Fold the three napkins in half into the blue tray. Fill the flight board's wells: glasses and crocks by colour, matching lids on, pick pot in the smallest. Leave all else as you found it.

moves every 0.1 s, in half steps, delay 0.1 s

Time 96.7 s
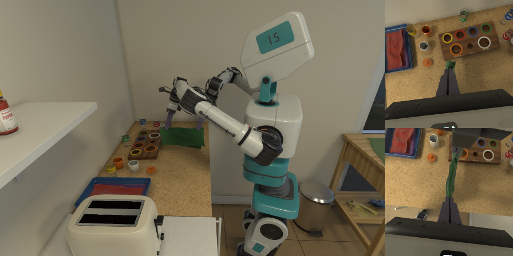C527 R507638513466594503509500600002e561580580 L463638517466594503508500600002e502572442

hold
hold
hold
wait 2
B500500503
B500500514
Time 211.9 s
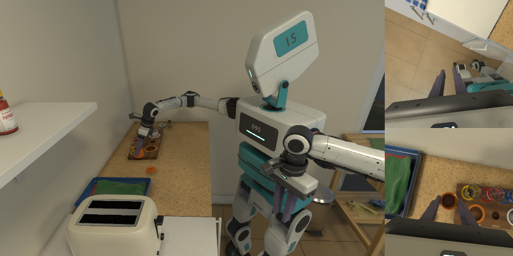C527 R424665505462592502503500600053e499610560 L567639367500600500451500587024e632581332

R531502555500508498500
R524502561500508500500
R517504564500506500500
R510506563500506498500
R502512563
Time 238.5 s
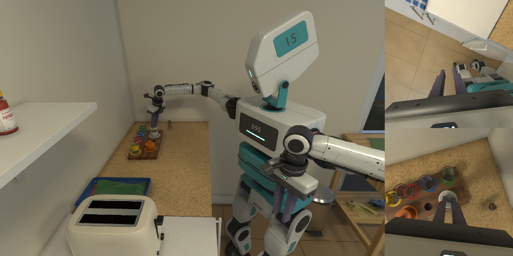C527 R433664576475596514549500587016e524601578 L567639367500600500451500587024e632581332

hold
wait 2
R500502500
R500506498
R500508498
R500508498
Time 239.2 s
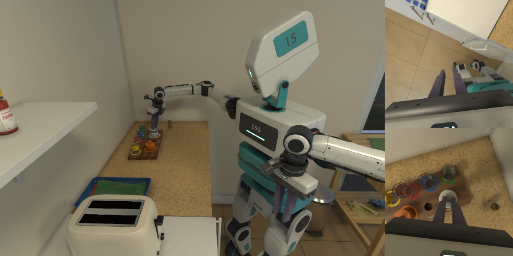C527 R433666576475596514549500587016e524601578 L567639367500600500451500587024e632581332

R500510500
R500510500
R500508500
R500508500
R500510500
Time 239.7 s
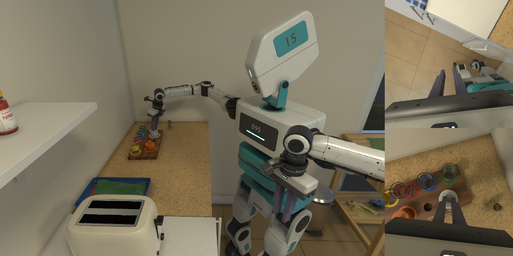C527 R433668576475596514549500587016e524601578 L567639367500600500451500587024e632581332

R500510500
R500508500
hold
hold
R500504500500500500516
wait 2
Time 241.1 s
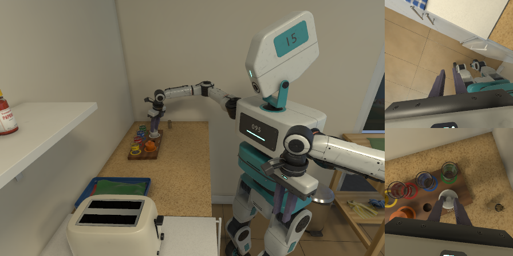C527 R433670576475596514549500587032e524601578 L567639367500600500451500587024e632581332

R514452497
R517448505500500498507
R521464526497502496500
R526484550497506494513
R528494562497508494500
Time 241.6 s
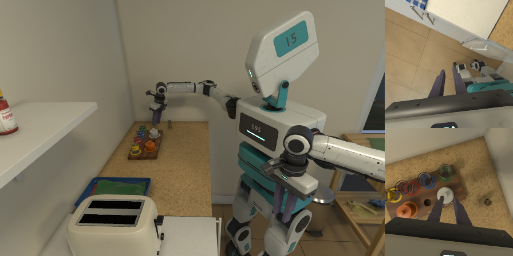C527 R438659579476596514550500587032e527600580 L567639367500600500451500587024e632581332

R526498562497506494514
R528498562497506494500
R528500562497508494500
R532500561497510494500
R536502558497510494500
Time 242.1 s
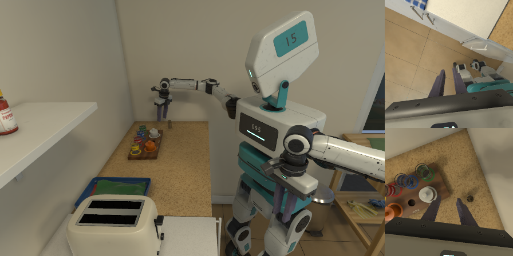C527 R446658596482598511556500583050e532599581 L567639367500600500451500587024e632581332

R537504556495510495500
R539506556495512493500
R535512552497510494500
R529522545499508494500
R516542530499506496500
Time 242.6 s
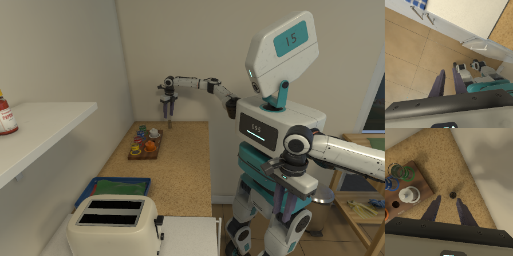C527 R456661611489599509564501577050e535598582 L567639367500600500451500587024e632581332

R500558512
R493566503
R493564503
R495550505
R496534503
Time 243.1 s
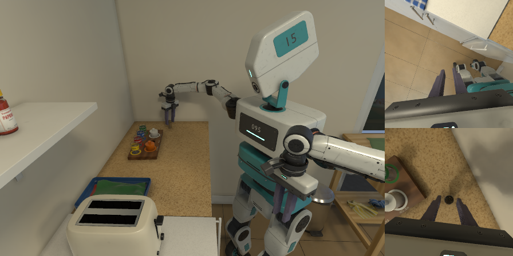C527 R456676614490599509565500576050e532600582 L567639367500600500451500587024e632581332

R498518500
hold
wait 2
R500498502500500500497
hold
R500500500
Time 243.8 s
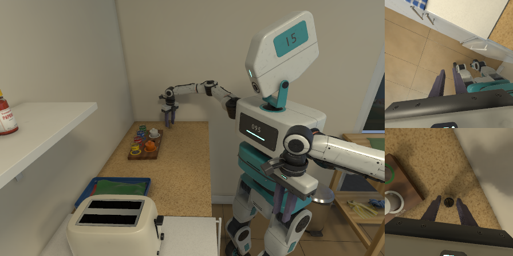C527 R456680615490599509565500576050e531600581 L567639367500600500451500587024e632581332

hold
R500500498500500500497
hold
R500500502500500500497
hold
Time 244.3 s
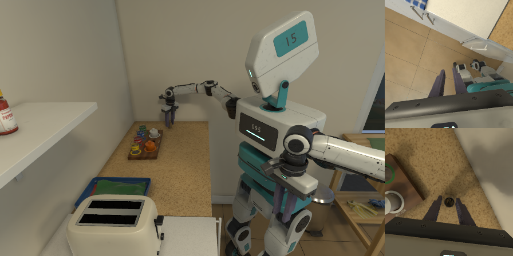C527 R455680615490599509565500576041e531600581 L567639367500600500451500587024e632581332

R500500500500500500497
hold
R500500500500500500497
hold
R500500500500500500497
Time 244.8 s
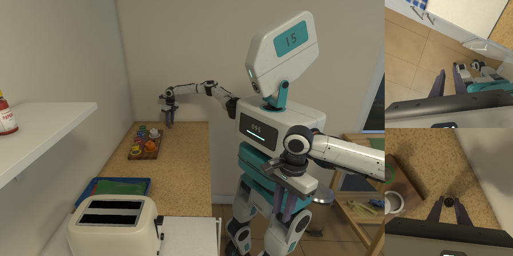C527 R456680615490599509565500576035e531600581 L567639367500600500451500587024e632581332

hold
R500500500500500500497
hold
R500500500500500500497
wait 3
R500484498
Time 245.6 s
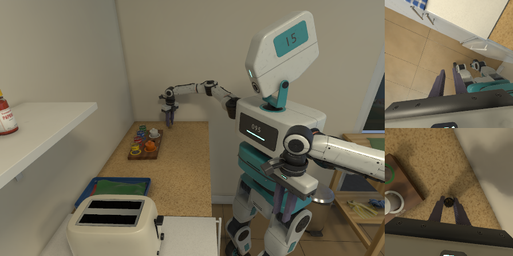C527 R456680615490599509565500576029e531600581 L567639367500600500451500587024e632581332

R499466494e509500502
R500458478500498500500e517502505
R498460460500496500500e517496505
R498468447500492500500
R500480439500490500500
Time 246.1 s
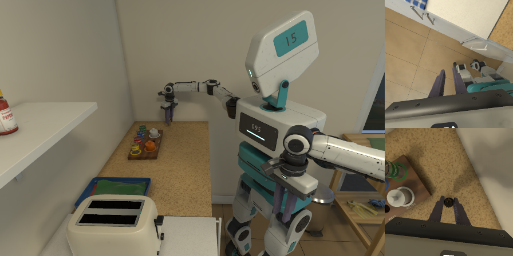C527 R455671609489599509563500577029e534600582 L567639367500600500451500587024e632580332

R500488435498488500500
R498494435498488500500
R497496433500488500500
R497496433500488498500
R498498435498488498500
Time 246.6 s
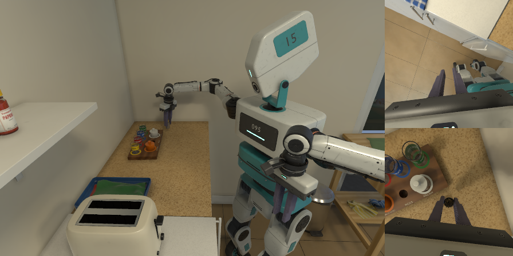C527 R455668590488599508554500584029e538598583 L567639367500600500451500587024e632580332

R495500434498486500500
R493498434498486500500
R491498434500486500500
R487500435500486500500
R482500436498486500500
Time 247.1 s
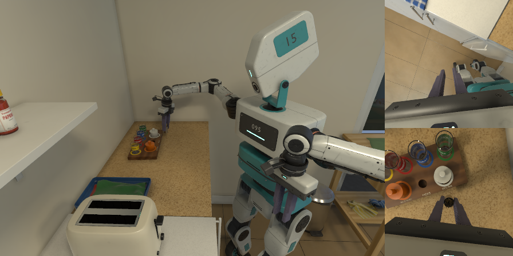C527 R453668572487599506543500590029e536598582 L567639367500600500451500587024e632580332

R478502437498486498500
R472502440500486498500
R458502453500486500500
R449502467500486500500
R441506477500490500500
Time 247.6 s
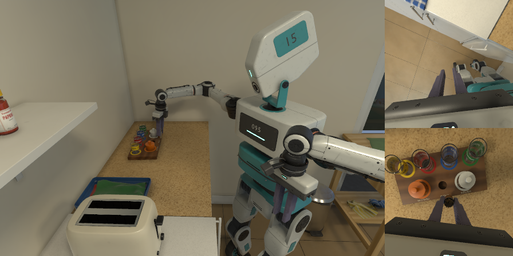C527 R444668557488599504530500595029e525601579 L567639367500600500451500587024e632581332

R440510483500492502500
R458516492
R477518498
R492512502
hold
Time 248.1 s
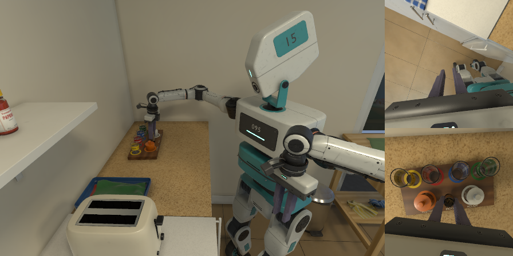C527 R433672554487599503525500597029e514606573 L567639367500600500451500587024e632581332

hold
hold
R500502500
R500506502
R500508502
R500510500
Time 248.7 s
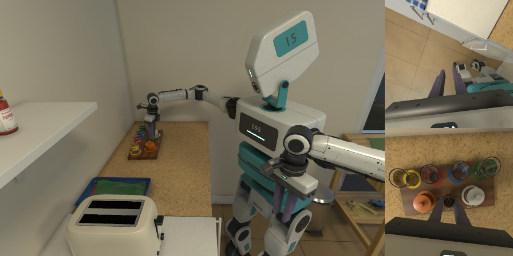C527 R433673554487599503525500597029e514606573 L567639367500600500451500587024e632581332

R500510500
R500508500
R500508500
R500510500
R500510500
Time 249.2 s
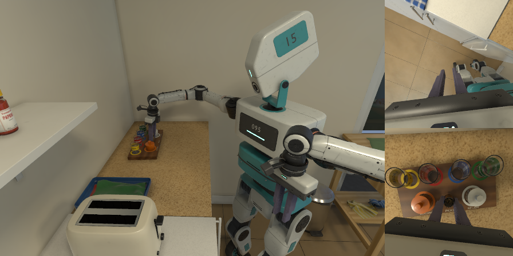C527 R433675555487599503525500597029e514606573 L567639367500600500451500587024e632581332

R500510500
R500508500
R500508498
R500506498
R500500500
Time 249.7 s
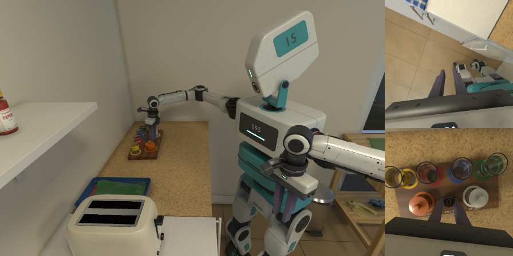C527 R433678555487599503526500597029e514606573 L567639367500600500451500587024e632581332

hold
hold
hold
hold
hold
R500500500500500500517
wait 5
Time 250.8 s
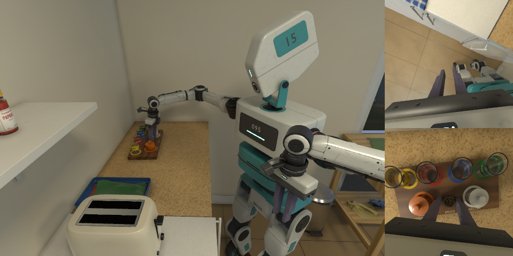C527 R433678555487599503525500597046e514606573 L567639367500600500451500587024e632581332

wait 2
R502484500
R504466497
R508450498
R508442498500500500503
R506438499
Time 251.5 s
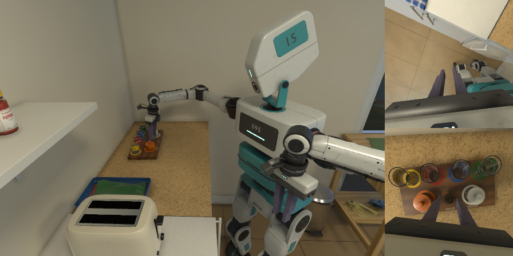C527 R434671554487599503525500597046e515605574 L567639367500600500451500587024e632581332

R507438497500500498510
R509438492500498500500
R512440488501498504510
R514444479501496506500
R515450471502494510512
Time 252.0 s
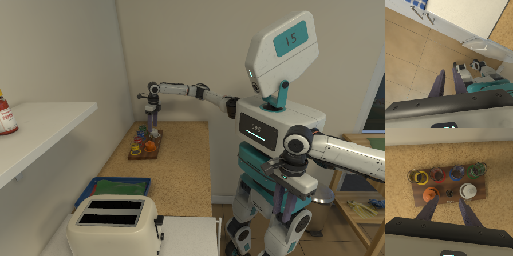C527 R436654553485599503525501597066e515604574 L567639367500600500451500587024e632581332

R515454464503494514500
R517458460503492514514
R518462454501490516500
R517468450501490518514
R516472448501490518500
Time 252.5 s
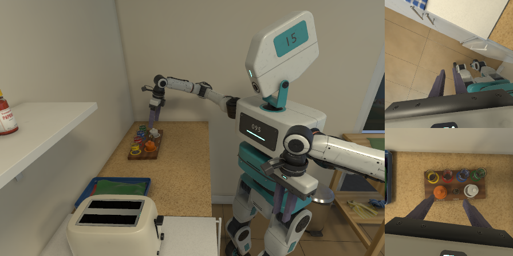C527 R441641542472596504518501598092e519603576 L567639367500600500451500587024e632580332

R516474446501490518515
R518478444501488518500
R518480446501488518507
R514486457501492516500
R510492469502494510500
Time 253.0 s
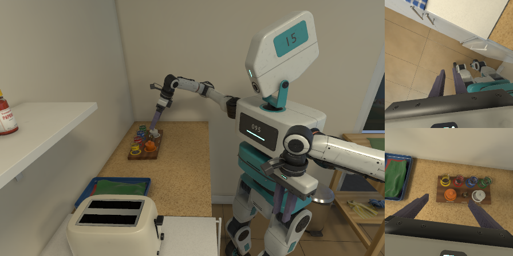C527 R445634527455589503507501600128e522602578 L567639367500600500451500587024e632580332

R505496485501496504500
hold
hold
L500500500500500500540
L500500500500500500540
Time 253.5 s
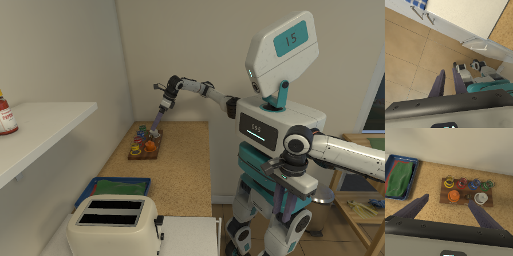C527 R447633523450587502504500600128e522602578 L567639367500600500451500587024e632581332

L500500500500500500540
L500500500500500500540
L500500500500500500540
L500500500500500500540
L500500500500500500540
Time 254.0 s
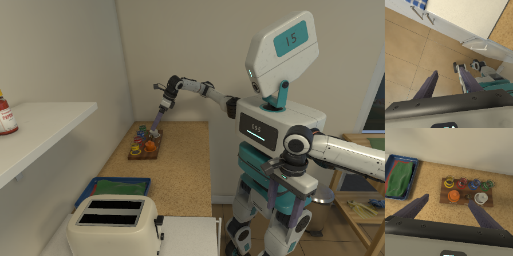C527 R447633523451587502504500600128e522602578 L567639367500600500451500587081e632581332

L500500500500500500526
hold
hold
hold
hold
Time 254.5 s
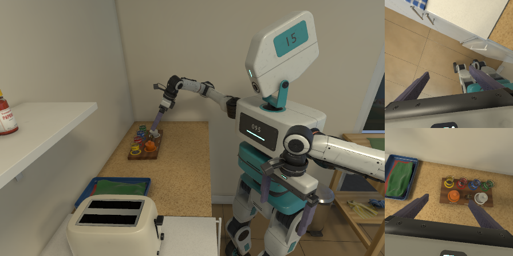C527 R447633523451587502504500600128e522602578 L567639367500600500451500587128e632581332

hold
hold
hold
hold
hold
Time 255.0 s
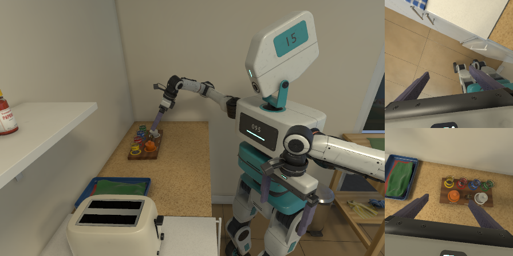C527 R447633523451587502504500600128e522602578 L567639367500600500451500587128e632581332

done
